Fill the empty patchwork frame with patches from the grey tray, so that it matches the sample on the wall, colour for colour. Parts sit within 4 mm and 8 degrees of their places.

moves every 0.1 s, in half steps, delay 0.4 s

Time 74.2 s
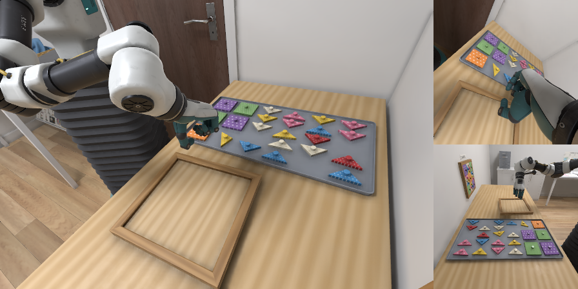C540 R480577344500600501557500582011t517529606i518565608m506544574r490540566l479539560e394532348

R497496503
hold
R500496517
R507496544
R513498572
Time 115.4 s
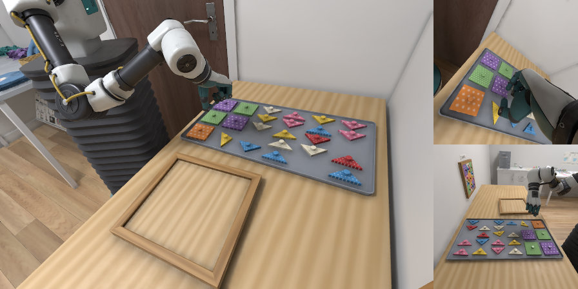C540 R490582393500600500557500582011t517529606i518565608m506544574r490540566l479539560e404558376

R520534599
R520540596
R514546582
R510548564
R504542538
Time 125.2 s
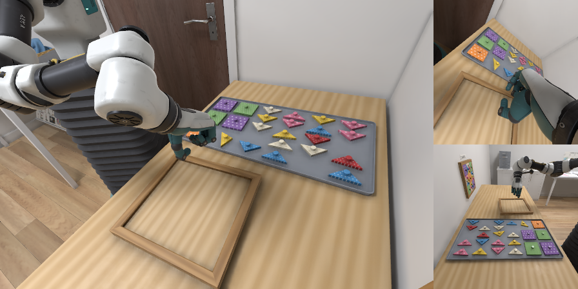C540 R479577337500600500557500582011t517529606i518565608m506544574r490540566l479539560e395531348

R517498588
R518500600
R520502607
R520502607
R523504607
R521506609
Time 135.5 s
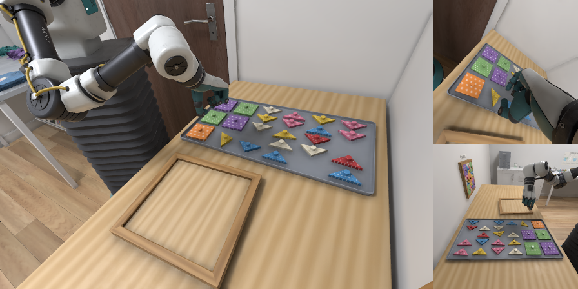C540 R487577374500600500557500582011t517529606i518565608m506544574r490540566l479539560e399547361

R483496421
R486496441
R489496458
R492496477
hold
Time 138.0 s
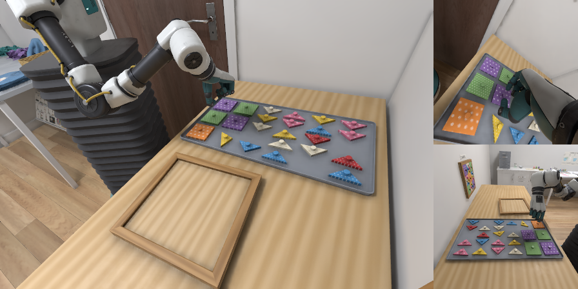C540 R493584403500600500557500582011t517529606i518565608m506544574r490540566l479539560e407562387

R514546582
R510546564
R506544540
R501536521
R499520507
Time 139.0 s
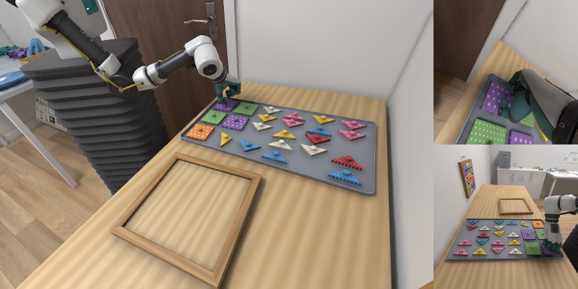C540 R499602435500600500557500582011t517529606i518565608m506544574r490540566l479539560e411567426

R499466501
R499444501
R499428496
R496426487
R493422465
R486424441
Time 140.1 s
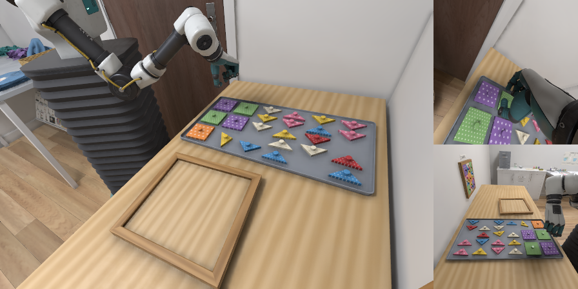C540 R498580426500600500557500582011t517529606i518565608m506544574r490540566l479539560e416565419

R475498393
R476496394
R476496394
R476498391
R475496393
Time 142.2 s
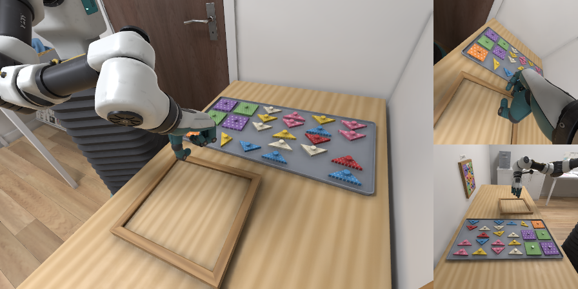C540 R479577338500600500557500582011t517529606i518565608m506544574r490540566l479539560e395531348

R520502607
R521502609
R521504609
R521506609
R520508607
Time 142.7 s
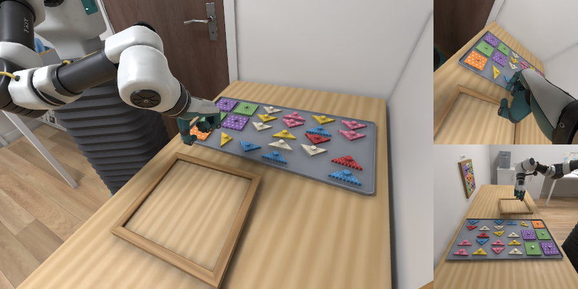C540 R482578352500600500557500582011t517529606i518565608m506544574r490540566l479539560e394536350

R520510607
R521512606
R521514609
R520518607
R520520607
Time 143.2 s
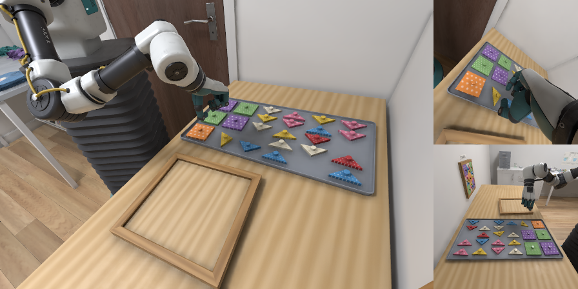C540 R488580379500600500557500582011t517529606i518565608m506544574r490540566l479539560e400551365

R520524602
R520528602
R518534600
R517540596
R514546582
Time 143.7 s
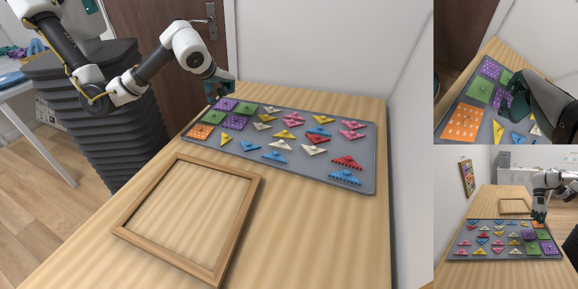C540 R493585406500600500557500582011t517529606i518565608m506544574r490540566l479539560e409564394

R511546562
R506542540
R501536521
R499520507
hold
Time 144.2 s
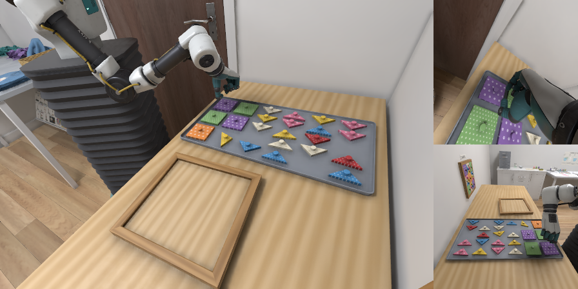C540 R498595430500600500557500582011t517529606i518565608m506544574r490540566l479539560e412567421

R499496501
hold
hold
R499494501
R499488501
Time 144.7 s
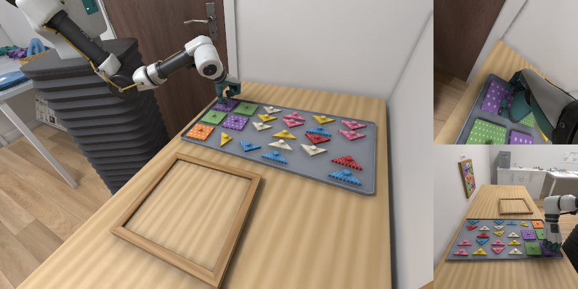C540 R499602435500600500557500582011t517529606i518565608m506544574r490540566l479539560e411567425

R499466501
R499444501
R499428496
R494426486
R492420463
R486422441
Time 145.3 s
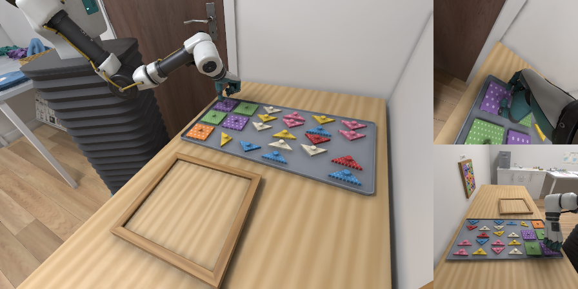C540 R499598435500600500557500582011t517529606i518565608m506544574r490540566l479539560e412567426

R480442418
R477464404
R476482394
R476492394
R476498394
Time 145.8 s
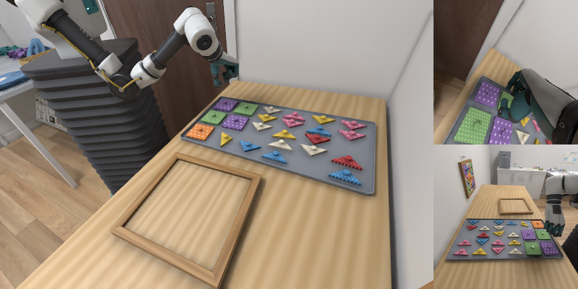C540 R498580426500600500557500582011t517529606i518565608m506544574r490540566l479539560e416565419

R476498394
R476496394
R476496394
R475496393
R476496394
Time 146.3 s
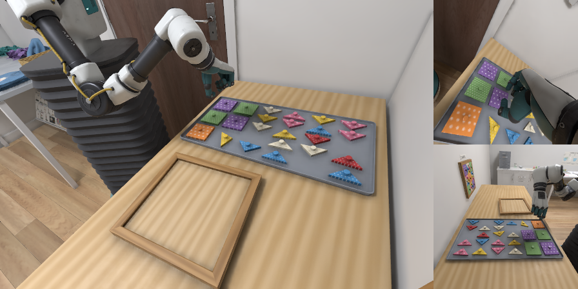C540 R492577399500600500557500582011t517529606i518565608m506544574r490540566l479539560e409562388

R476498391
R476498391
R476498394
R476496397
R479496405
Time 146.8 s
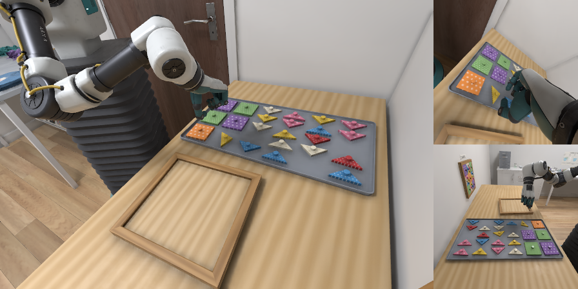C540 R486577372500600500557500582011t517529606i518565608m506544574r490540566l479539560e399548361

R482494419
R484496439
R487496456
R492496477
R497496494
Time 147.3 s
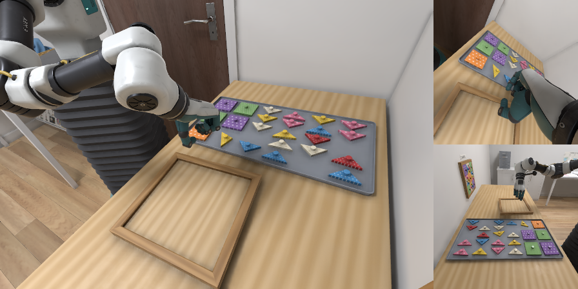C540 R481577346500600500557500582011t517529606i518565608m506544574r490540566l479539560e394534349

hold
hold
hold
R504498530
R510498558
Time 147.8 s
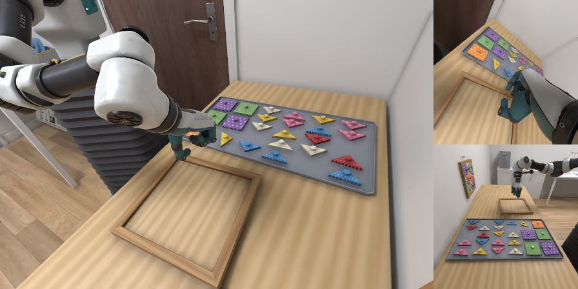C540 R479577337500600500557500582011t517529606i518565608m506544574r490540566l479539560e395531348

R514498588
R518498600
R521502609
R521502609
R521504609
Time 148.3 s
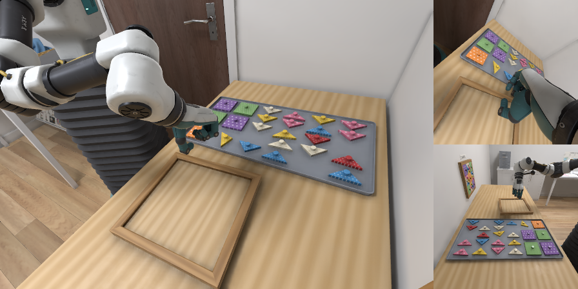C540 R481578345500600500557500582011t517529606i518565608m506544574r490540566l479539560e394532348

R521506609
R521508609
R520510607
R520512607
R521514609
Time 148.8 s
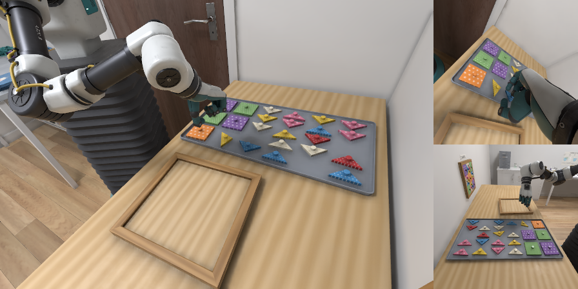C540 R486579371500600500557500582011t517529606i518565608m506544574r490540566l479539560e397544358

R520518607
R520520605
R520524605
R518528603
R518534600
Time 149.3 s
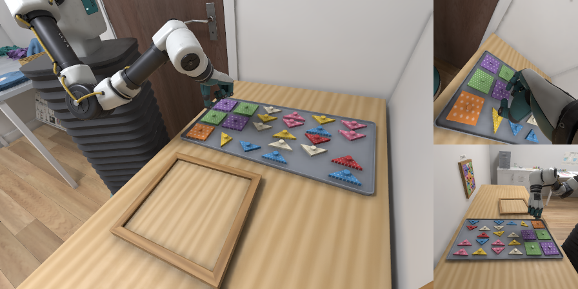C540 R492583398500600500557500582011t517529606i518565608m506544574r490540566l479539560e405560381

R517540596
R514544579
R511548562
R507544538
R501534521
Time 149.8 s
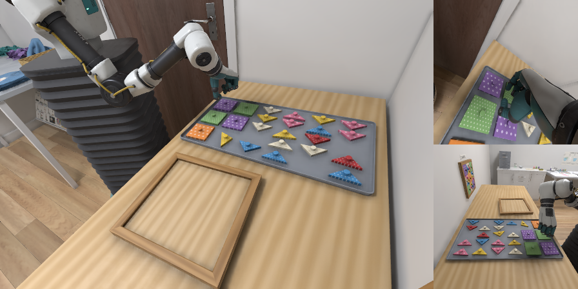C540 R497591424500600500557500582011t517529606i518565608m506544574r490540566l479539560e412567412

R499518510
R499506504
hold
hold
hold
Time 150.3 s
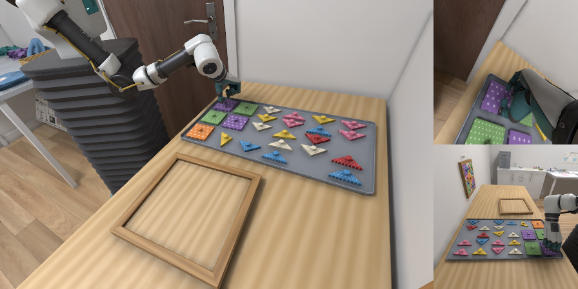C540 R499602435500600500557500582011t517529606i518565608m506544574r490540566l479539560e412567425

R499494501
R499486501
R499464501
R499442501
R499428496
R494426486
R492424463
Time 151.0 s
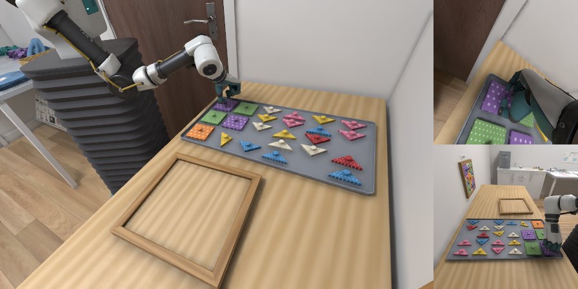C540 R499602435500600500557500582011t517529606i518565608m506544574r490540566l479539560e411567426

R486424441
R480442418
R477462404
R476482394
R476492394
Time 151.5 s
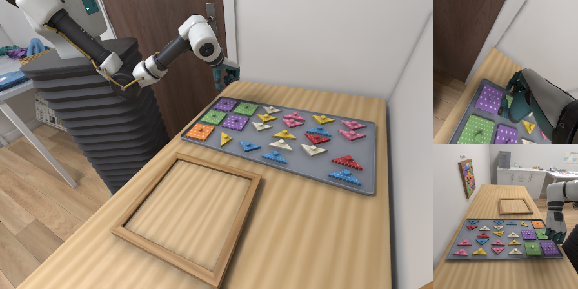C540 R499586432500600500557500582011t517529606i518565608m506544574r490540566l479539560e415566423

R475496393
R476496394
R476498394
R477498395
R476498394
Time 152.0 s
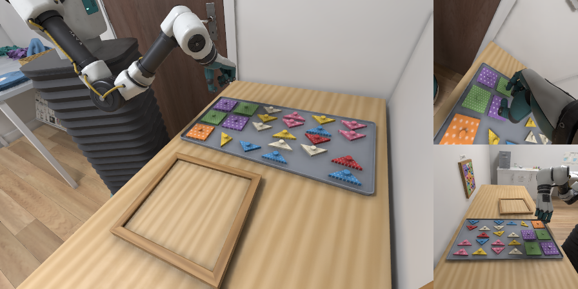C540 R494577407500600500557500582011t517529606i518565608m506544574r490540566l479539560e411563394

R476496391
R475496393
R475496393
R476496394
R477496395
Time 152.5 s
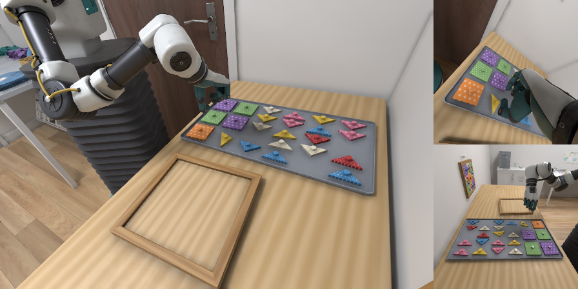C540 R488577380500600500557500582011t517529606i518565608m506544574r490540566l479539560e401551365

R479496405
R482496419
R484496436
R489496458
R493496479
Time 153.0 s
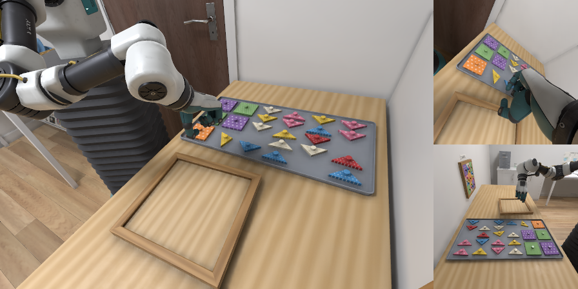C540 R482577352500600500557500582011t517529606i518565608m506544574r490540566l479539560e394536350

hold
hold
hold
R503498531
R510498561
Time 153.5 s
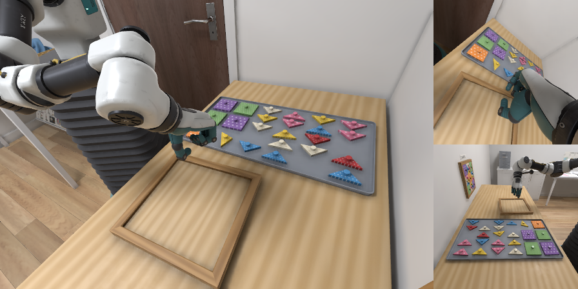C540 R479577338500600500557500582011t517529606i518565608m506544574r490540566l479539560e395531348

R517500588
R518498598
R518502606
R520502607
R521504609
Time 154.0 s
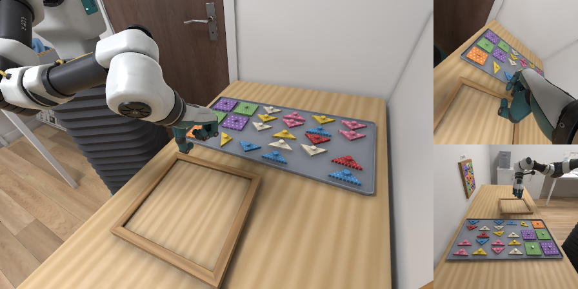C540 R481578345500600500557500582011t517529606i518565608m506544574r490540566l479539560e394532348

R523506607
R521508609
R521510609
R521512609
R520514607
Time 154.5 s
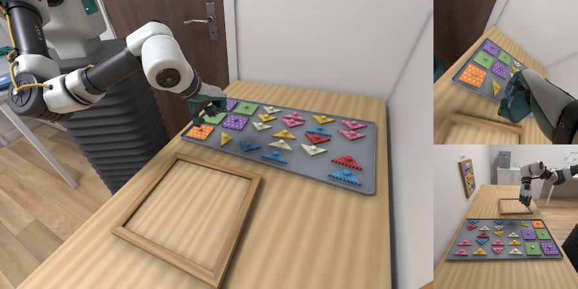C540 R486579371500600500557500582011t517529606i518565608m506544574r490540566l479539560e396545358

R520518607
R520520605
R520524605
R518528603
R518534600
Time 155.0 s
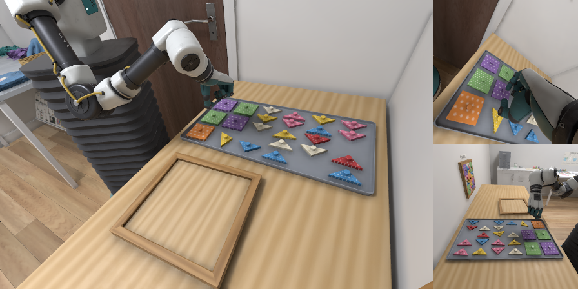C540 R491583398500600500557500582011t517529606i518565608m506544574r490540566l479539560e405560381

R518540595
R514546582
R511546562
R504542538
R501536521
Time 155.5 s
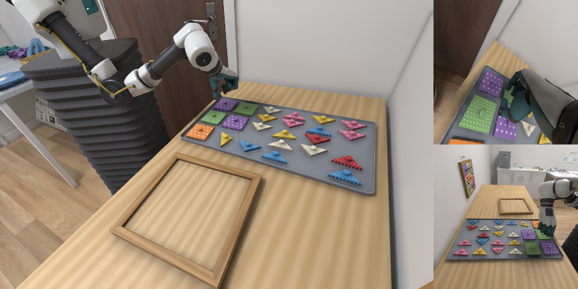C540 R497591424500600500557500582011t517529606i518565608m506544574r490540566l479539560e412567411

R499520510
R500504503
hold
hold
hold
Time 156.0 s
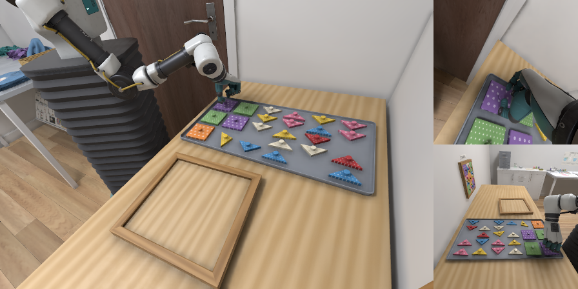C540 R499602435500600500557500582011t517529606i518565608m506544574r490540566l479539560e412567425

R499494501
R499488501
R499466501
R499444501
R497428497
R494426486
R492422463
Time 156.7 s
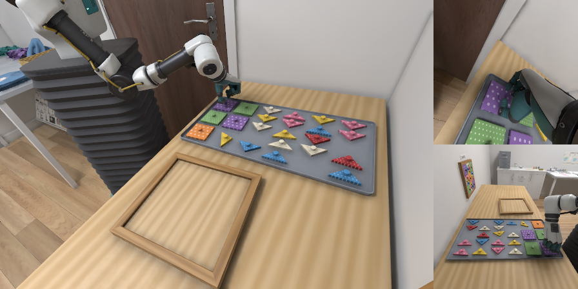C540 R499601435500600500557500582011t517529606i518565608m506544574r490540566l479539560e411567426

R486424441
R480440418
R477464404
R476484394
R476492391
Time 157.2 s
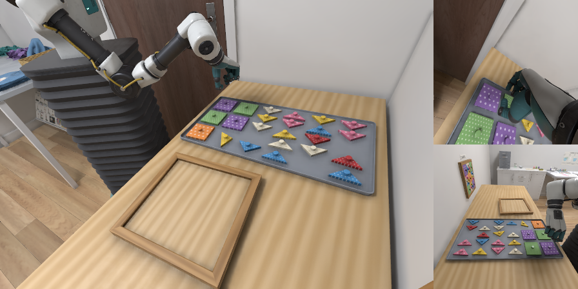C540 R498584430500600500557500582011t517529606i518565608m506544574r490540566l479539560e415566423

R475496395
R476496394
R476498394
R476496394
R475496393
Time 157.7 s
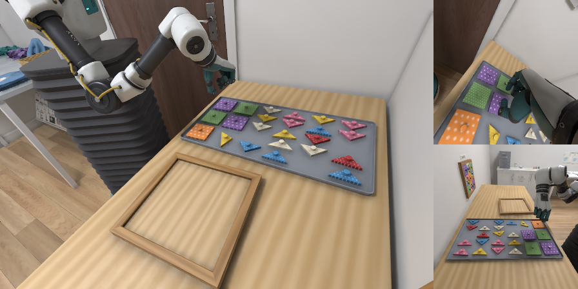C540 R493578404500600500557500582011t517529606i518565608m506544574r490540566l479539560e411563394

R476496391
R476498394
R476498394
R476496394
R476496394
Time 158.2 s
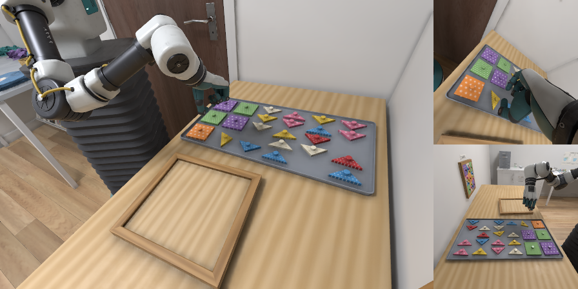C540 R487577377500600500557500582011t517529606i518565608m506544574r490540566l479539560e400551365

R479496405
R482496419
R486496438
R489496458
R493496479
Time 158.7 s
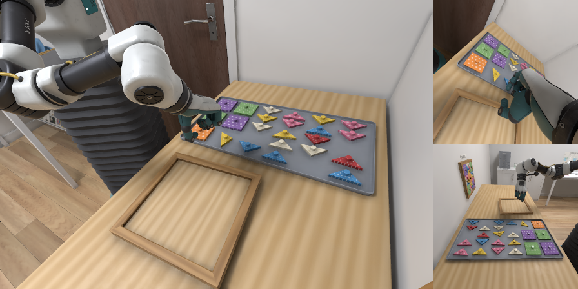C540 R482578350500600500557500582011t517529606i518565608m506544574r490540566l479539560e394536350

hold
hold
hold
R504498530
R510498558
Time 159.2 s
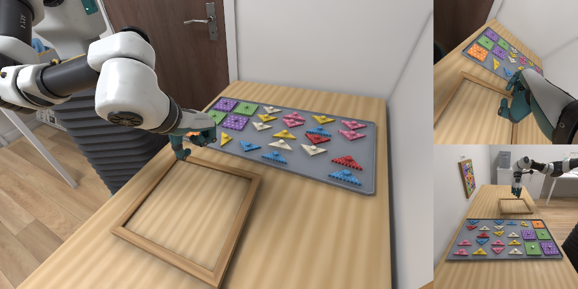C540 R479577337500600500557500582011t517529606i518565608m506544574r490540566l479539560e395531348

R516498586
R517498599
R520502607
R521502609
R521504609
R521506609
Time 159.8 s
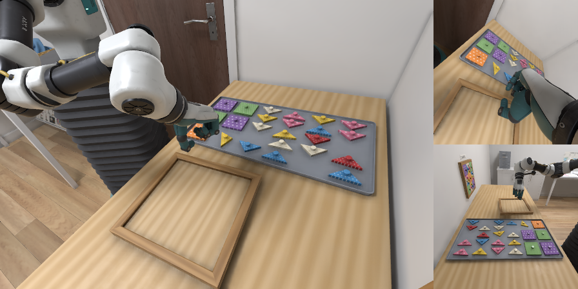C540 R481578347500600500557500582011t517529606i518565608m506544574r490540566l479539560e394534349

R521508606
R521510609
R520512607
R520514607
R520518607
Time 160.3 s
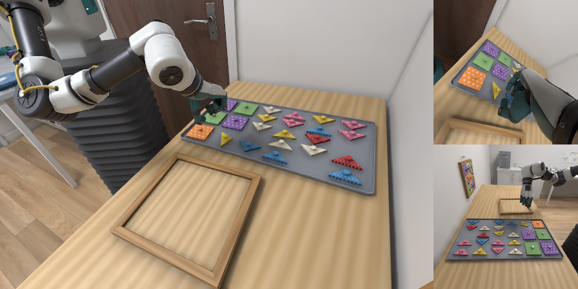C540 R486579374500600500557500582011t517529606i518565608m506544574r490540566l479539560e398548361

R520520605
R520524605
R518528603
R518534600
R518540595
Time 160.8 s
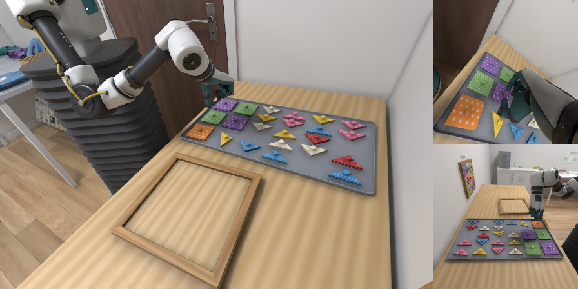C540 R492584401500600500557500582011t517529606i518565608m506544574r490540566l479539560e407563387

R516546581
R510548564
R504542538
R501534521
R500518508
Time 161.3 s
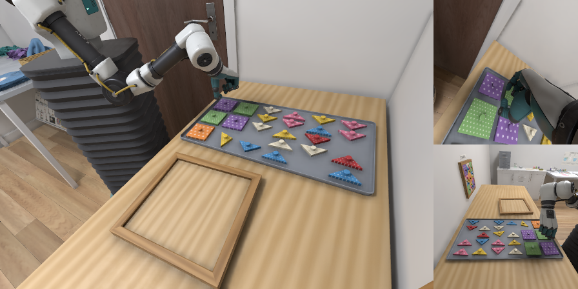C540 R497592426500600500557500582011t517529606i518565608m506544574r490540566l479539560e412567416

hold
R499498501
hold
hold
R499494501
